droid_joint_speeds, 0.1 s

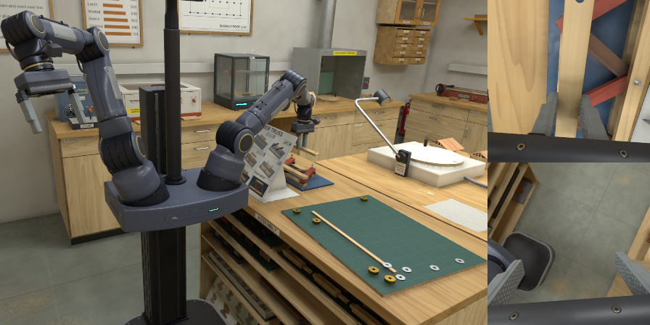R joints 25 -25 -7 95 2 89 -66, 254 -389 441, 35 20 -91, 50 -86 0, 110. L joints 104 38 -25 60 28 69 -128, -169 712 131, 1 -1 -100, 0 -100 1, 25. Torso joints 588. Base. Camera 1236 -487 675, -80 50 -33, 51 86 4

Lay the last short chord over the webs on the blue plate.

[0.00, 0.00, 0.00, 0.00, 0.00, 0.00, 0.00, 0.00, 0.10, 0.20, 0.04, -0.19, 0.05, -0.01, -0.04, 0.88, 0.000, 0.000, 0.000, 0.00]
